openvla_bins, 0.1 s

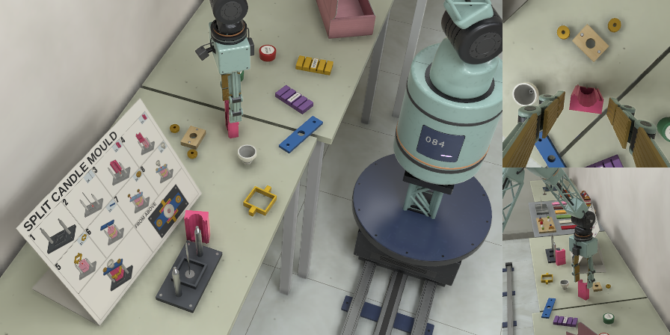R -53 -174 1878, 0 65 76, -24 -74 63, 77. Base. Camera 1419, 0 -65 -76

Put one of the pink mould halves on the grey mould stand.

128 128 128 128 128 128 67 128 128 128
